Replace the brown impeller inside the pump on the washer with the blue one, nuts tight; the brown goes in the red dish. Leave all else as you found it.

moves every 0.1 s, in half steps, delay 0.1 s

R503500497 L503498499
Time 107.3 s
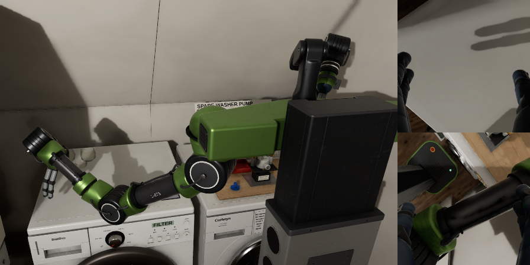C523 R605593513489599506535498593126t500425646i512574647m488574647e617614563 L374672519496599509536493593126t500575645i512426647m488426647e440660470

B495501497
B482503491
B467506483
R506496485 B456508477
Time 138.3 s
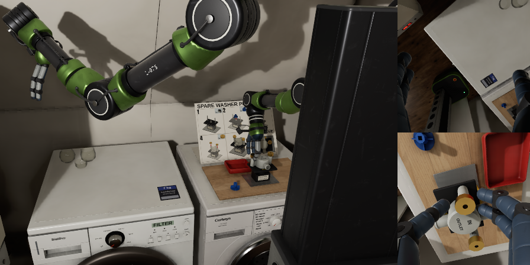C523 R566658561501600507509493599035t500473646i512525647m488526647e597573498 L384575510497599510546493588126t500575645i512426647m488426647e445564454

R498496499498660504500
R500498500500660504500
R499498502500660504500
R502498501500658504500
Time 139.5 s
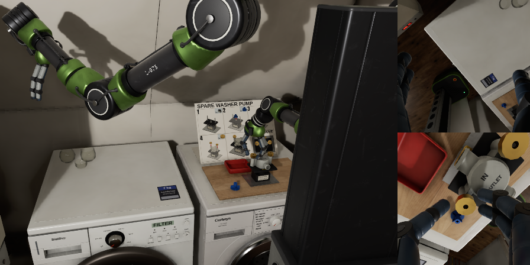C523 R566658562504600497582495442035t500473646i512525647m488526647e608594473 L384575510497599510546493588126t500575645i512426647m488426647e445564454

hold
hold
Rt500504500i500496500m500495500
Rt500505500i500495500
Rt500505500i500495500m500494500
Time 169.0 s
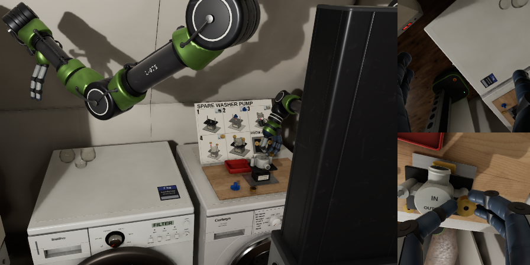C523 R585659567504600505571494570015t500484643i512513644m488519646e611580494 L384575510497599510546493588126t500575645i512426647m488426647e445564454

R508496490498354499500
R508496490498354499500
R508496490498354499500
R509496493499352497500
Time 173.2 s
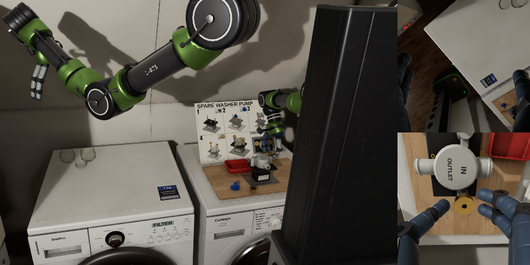C523 R586658567500600507481493598035t500473645i512525646m488526647e605571502 L385575510497599510546493588126t500575645i512426647m488426647e445564454

R499496497498658504500
R501498498498658504500
R500498500500658504500
R500498500500660504500
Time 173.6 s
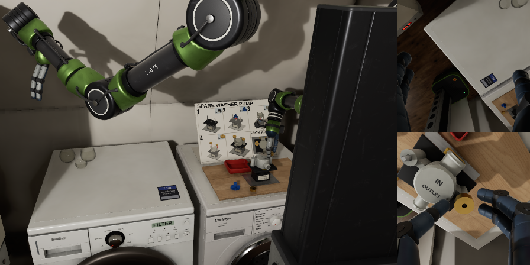C523 R586658568505600505562493578035t500473645i512525646m488526647e611579495 L385575510497599510546493588126t500575645i512426647m488426647e445564454

R500498500500660504500
R502498501502660505500
R502498501502658505500
R502500501502654505500
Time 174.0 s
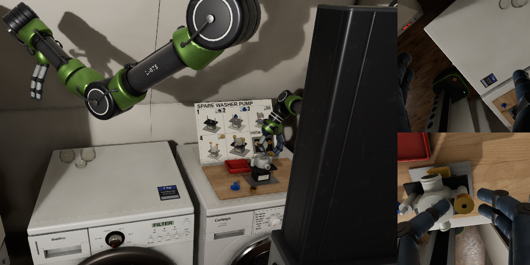C523 R586658568507600499600493503035t500473645i512525646m488526647e614589483 L385575510497599510546493588126t500575645i512426647m488426647e445564454

R501500503503634503500
R501500503505606504500
R501500503506568502500
R502498501504536502500
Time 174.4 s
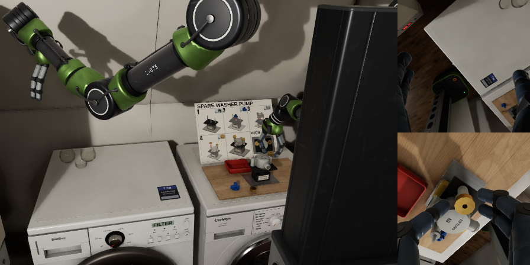C523 R586658568504600496578494438035t500473645i512525646m488526647e614594475 L385575510497599510546493588126t500575645i512426647m488426647e445564454

hold
R503498499
hold
hold
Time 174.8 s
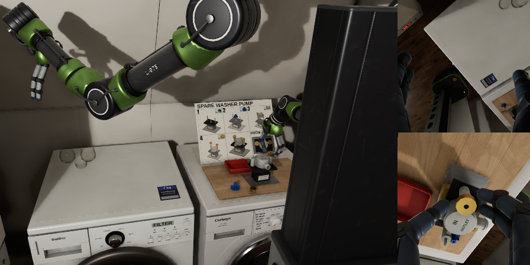C523 R586658569503600496571495430035t500473645i512525646m488526647e614594474 L385575510497599510546493588126t500575645i512426647m488426647e445564454

Rt500504500i500496500m500496500
Rt500505500m500495500
Rt500505500i500495500m500495500
Rt500505500i500495500m500495500
Rt500505500i500495500m500495500
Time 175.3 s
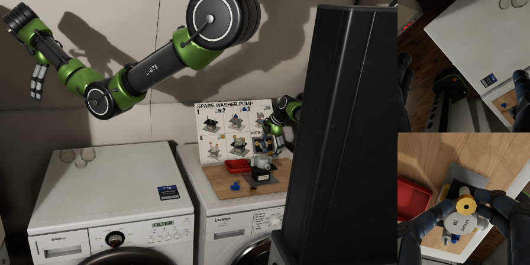C523 R586658569504600496571495430026t500478645i512521646m488522647e614594474 L385575510497599510546493588126t500575645i512426647m488426647e445564454

Rt500501500i500499500m500498500
Rt500504498i500498499m500496498
Rt500507497i500496498m500493497
R501498498500498500500t500503498i500499499m500496498
R501498498500478500500t500504499i500497500m500494499
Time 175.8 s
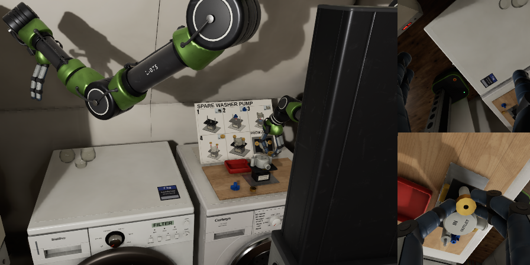C523 R586658569504600496572495430019t500482644i512517645m488520646e614594474 L385575510497599510546493588126t500575645i512426647m488426647e445564454

R501500498500454500500t500505498i500496499m500493498
R502500496500418500500t500507498i500495499m500492498
R500500496500388500500
R500500494500368500500t500507498m500492498
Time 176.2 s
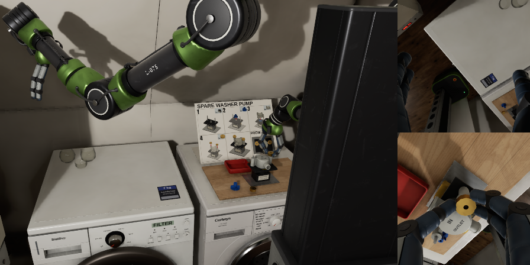C523 R586658568506600498592494460018t500482644i512516646m488519646e614592478 L384575510497599510546493588126t500575645i512426647m488426647e445564454

R499498493499358502500t500509497i500495498
R499498491499354502500t500510496i500494498m500491497
R502498490498354504500t500511496m500490497
R502498490497354501500
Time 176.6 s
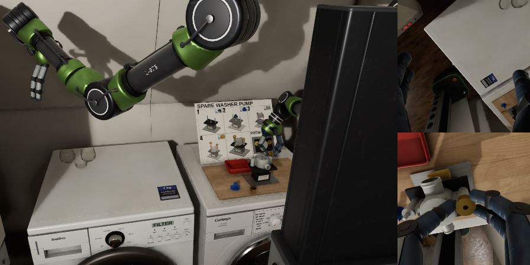C523 R586659568506600503593493536017t500482644i512515645m488519646e613585489 L384575510497599510546493588126t500575645i512426647m488426647e445564454

R505498489497354501500
R505498489497354501500
R506498490496354498500
R508498490496352498500
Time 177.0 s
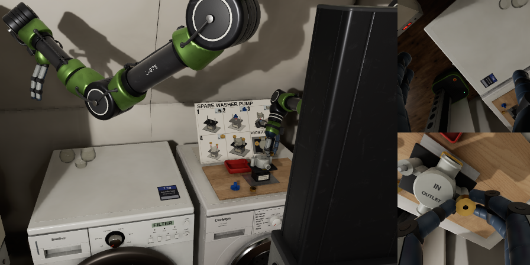C523 R586659567502600506539493592017t500482644i512515645m488519646e609575499 L384575510497599510546493588126t500575645i512426647m488426647e445564454

R508498490496352498500
R510498491498352499500
R509498493499354497500
R511498494499354497500
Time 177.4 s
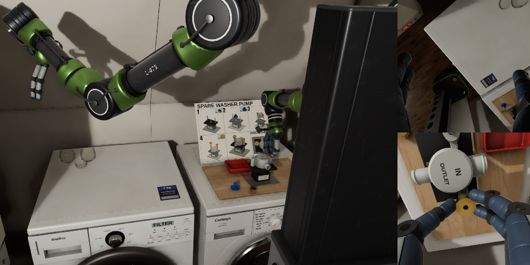C523 R586658567496600505461493592017t500482644i512515645m488519646e603571501 L384575510497599510546493588126t500575645i512426647m488426647e445564454

R510498496500354496500
R510498497502352496500
R510498497502352496500
R509498499502352496500
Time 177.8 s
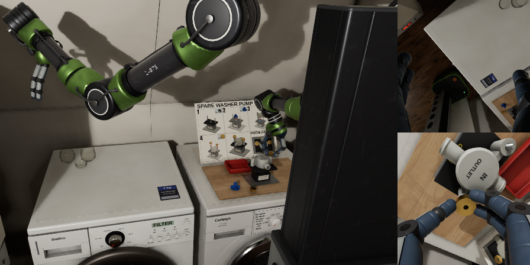C523 R587658567493600502407493536017t500483644i512515645m488519646e602579492 L385575510497599510546493588126t500575645i512426647m488426647e445564454

R508498501502354496500
R508498501503354497500
R506498502503352497500
R504498502503352499500
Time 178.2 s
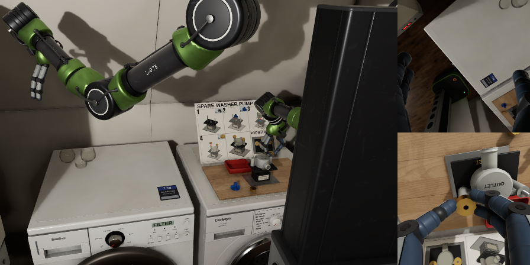C523 R587658567494600496409493458017t500483644i512515645m488519646e605588481 L385575510497599510546493588126t500575645i512426647m488426647e445564454

R503498503504356500500
R503498503504376500500
R501498503506400500500
R502498501504436500500
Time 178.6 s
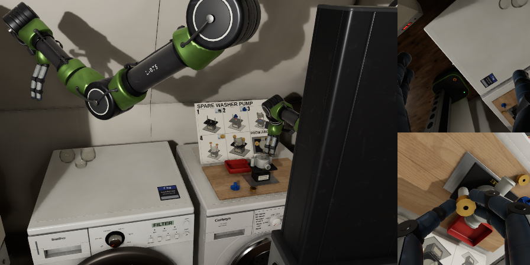C523 R587658568498600494458493409017t500483644i512515645m488519646e609594473 L385575510497599510546493588126t500575645i512426647m488426647e445564454

hold
hold
Rt500508498i500496498m500491497
Rt500506499i500497499m500493498
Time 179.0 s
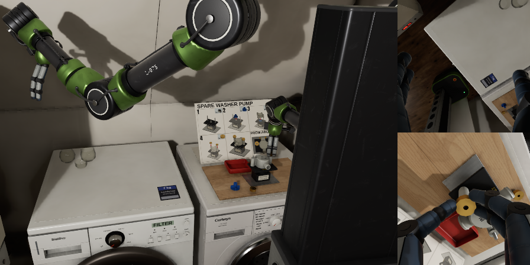C523 R587658568499600495472494404017t500483644i512515645m488519646e610594472 L384575510497599510546493588126t500575645i512426647m488426647e445564454

hold
Rt500505498i500498499m500494498
R503500499502502501500t500502499i500499499m500498499
R503500497500508500500t500499500i500501500m500501500
R503498497500528500500t500498500i500502500m500502500
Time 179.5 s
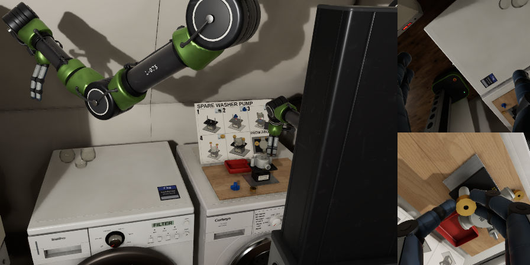C523 R587658568499600495471495404019t500482645i512516645m488520647e610595471 L385575510497599510546493588126t500575645i512426647m488426647e445564454

R504498495499554502500t500497500i500503500m500503500
R502496494499590502500t500496500i500504500m500504500
R502496494500622500500t500494500i500507501m500504500
R502494496500642500500i500506501
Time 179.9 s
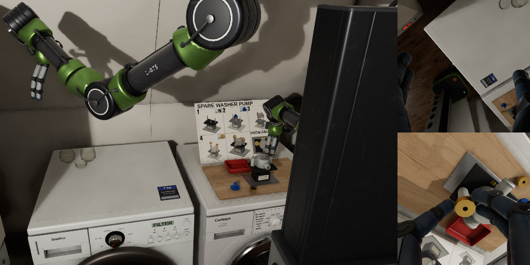C523 R587658567495600495435493424028t500477645i512521646m488524647e607592475 L385575510497599510546493588126t500575645i512426647m488426647e445564454

R503494497501652498500t500496501i500505501
R502496496499656497500
R502496494499658497500
R502496494499658497500i500501500
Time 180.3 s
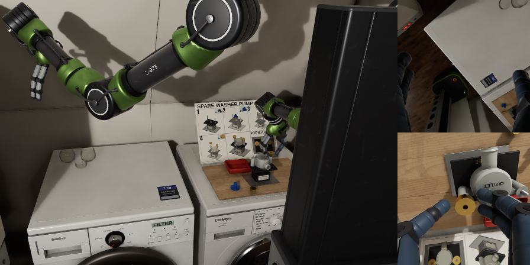C523 R587658567493600500400493497035t500473646i512525647m488526647e603585486 L384575510497599510546493588126t500575645i512426647m488426647e445564454

R503496493498658499500
R500494494496658498500
R500494494496658500500
R500494494496658500500
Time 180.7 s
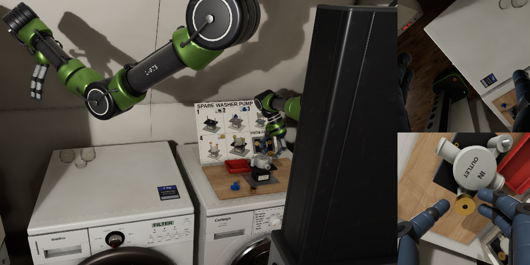C523 R586658567496600505433493574035t500473646i512526647m488526647e602574498 L385575510497599510546493588126t500575645i512426647m488426647e445564454

R500496494497658501500
R500496496497658501500
R499496497497658503500
R498496499498658504500
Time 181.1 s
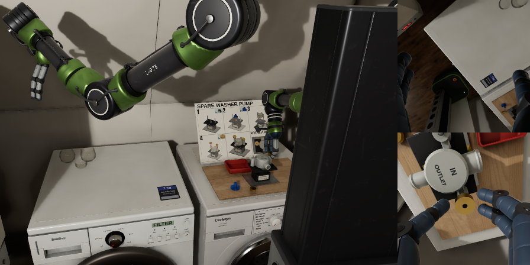C523 R586658567502600506513493599035t500473646i512526647m488526647e606572501 L385575510497599510546493588126t500575645i512426647m488426647e445564454

R498498499498660504500
R500498500500660504500
R500498500500660504500
R500496500500658504500
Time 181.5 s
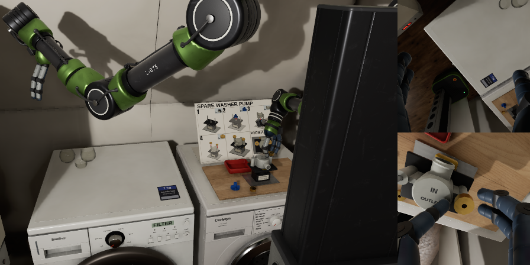C523 R586658568507600503584493554035t500473646i512526647m488526647e612582492 L385575510497599510546493588126t500575645i512426647m488426647e445564454

R502496501502658505500
R502498501502658505500
R504500502503656503500
R502500501505634504500
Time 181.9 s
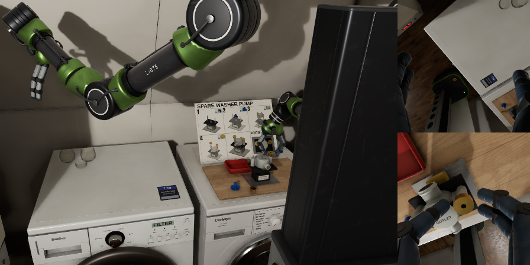C523 R587658568507600497596493472035t500473646i512526647m488526647e614591480 L385575510497599510546493588126t500575645i512426647m488426647e445564454

R501500503505608504500
R501500503505568504500
R502500501504536502500
hold
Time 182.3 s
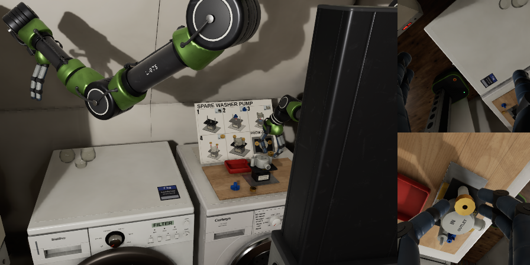C523 R586658568503600496573495431035t500473646i512526647m488526647e614594474 L384575510497599510546493588126t500575645i512426647m488426647e445564454

R501498498
hold
hold
Rt500505500i500496500m500495500
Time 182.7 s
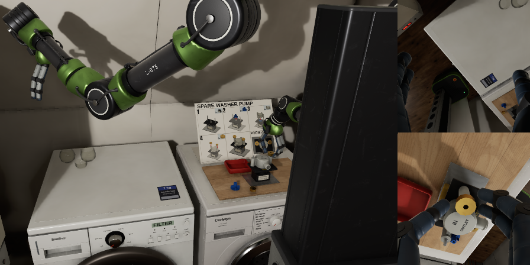C523 R586658568504600496571495430035t500473646i512526647m488526647e614594473 L385575510497599510546493588126t500575645i512426647m488426647e445564454

Rt500506500i500495500
Rt500506500i500495500m500495500
Rt500506500i500495500m500495500
Ri500495500m500495500
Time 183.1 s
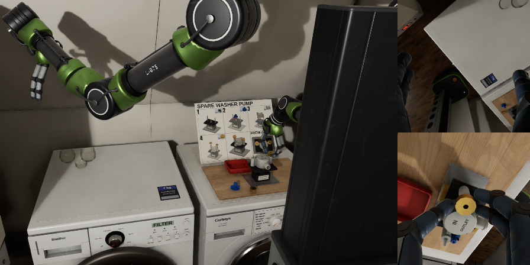C523 R586658568504600496571495430023t500480646i512520647m488520647e614594473 L385575510497599510546493588126t500575645i512426647m488426647e445564454

Rt500504498i500498499m500497499
Rt500507497i500496499m500494498
Rt500510496i500494498m500492497
R503498499500496500500t500510496i500494498m500491497
R503498499500478500500t500509497
R503498499500454500500t500508498i500496499m500492498
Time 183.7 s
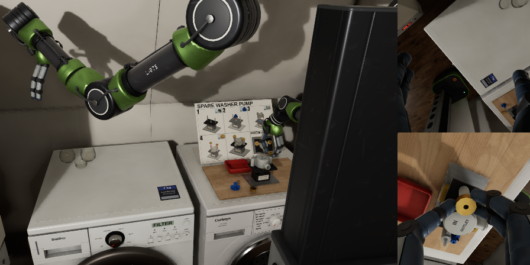C523 R586658568504600496572495431018t500483645i512517646m488519647e614594474 L385575510497599510546493588126t500575645i512426647m488426647e445564454

R501498498500418500500
R502498496500388500500t500510497i500495499
R500498496499368502500t500511496i500493498m500491497
R500498494499358502500t500512495m500490496
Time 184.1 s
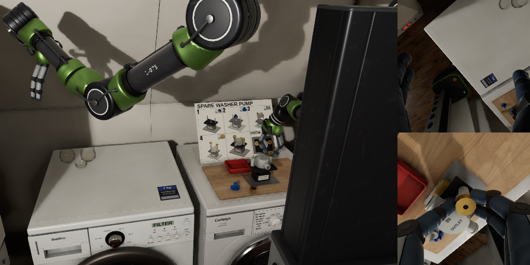C523 R586658568506600498595494469018t500482645i512516646m488518647e614591480 L384575510497599510546493588126t500575645i512426647m488426647e445564454

R500498494499354502500m500491497
R501498492499352502500t500511496
R501498492499352502500t500512496m500491497
R502498490497352501500
